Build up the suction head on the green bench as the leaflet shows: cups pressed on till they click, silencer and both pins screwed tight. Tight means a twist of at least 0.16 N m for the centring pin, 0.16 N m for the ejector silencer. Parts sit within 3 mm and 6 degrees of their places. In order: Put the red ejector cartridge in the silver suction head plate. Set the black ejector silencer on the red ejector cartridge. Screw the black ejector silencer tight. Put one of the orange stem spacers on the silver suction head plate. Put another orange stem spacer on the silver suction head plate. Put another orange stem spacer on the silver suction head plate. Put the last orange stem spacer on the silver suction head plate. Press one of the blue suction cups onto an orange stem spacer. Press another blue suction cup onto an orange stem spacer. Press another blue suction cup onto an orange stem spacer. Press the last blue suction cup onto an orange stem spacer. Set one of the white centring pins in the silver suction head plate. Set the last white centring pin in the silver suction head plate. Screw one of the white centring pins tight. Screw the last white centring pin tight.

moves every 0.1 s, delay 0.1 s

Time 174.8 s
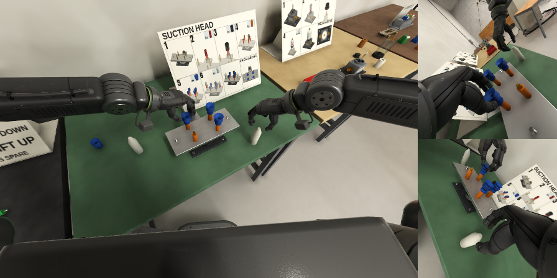C557 R542603329500600500416500553039t513514604i520565605m505565605r491534555l482533550e620545274 L479593333522596516420527447033t512483604i520438605m505438605r492465549l482466544e387540280

L448496494497495503500t501504500i500496500m500496500r500502503l500501503
L439505492496494504500r500502503
L434512492495494505500l500500501
L433515492495493505500l500500501e478511455
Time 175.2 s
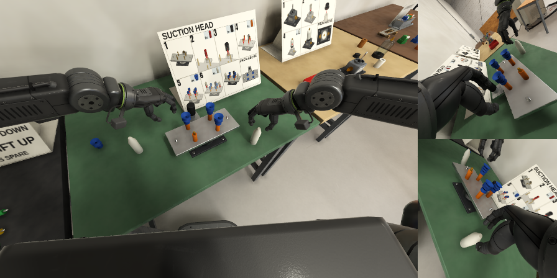C557 R542603329500600500415500553039t513514604i520565605m505565605r491534555l482533550e620545274 L460593331517598513422522441040t513487604i520434605m505434605r492467553l482467547e378541266

L433517493495493505500r500500502l500500501
L434517493495493505500r500499503l501500503
L434518493495494505500
L433519492495494505500
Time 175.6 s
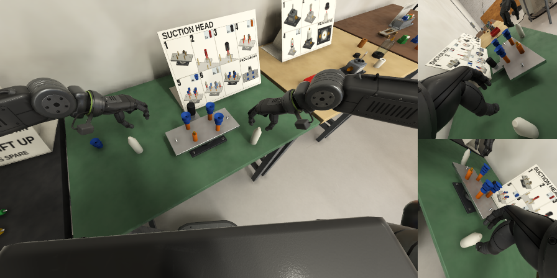C557 R542603329500600500415500553039t513514604i520565605m505565605r491534555l482533550e620545274 L438599329511599509426514434041t513487604i520434605m505434605r492466555l482467549e372546251

L433520492495493505500
L434520492495493506500
L435520493496493506500
L438521493496494505500
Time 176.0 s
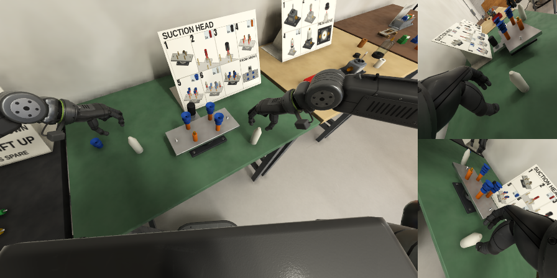C557 R542603329500600500416500553039t513514604i520565605m505565605r491534555l482533550e621545274 L418605327506600505431508428041t513487604i520434605m505434605r492466556l482467550e371550243

L445520494496494505500
L454519495496495504500
L468518496
L481517497498498502500
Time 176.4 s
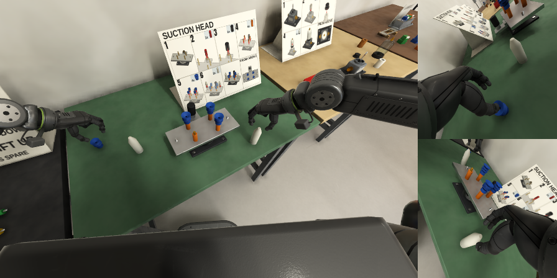C557 R542603329500600500416500553039t513514604i520565605m505565605r491534555l482533550e621545274 L400612325502600501435502424041t513487604i520434605m505434605r492466556l482467550e370552238

L492511498
hold
hold
hold
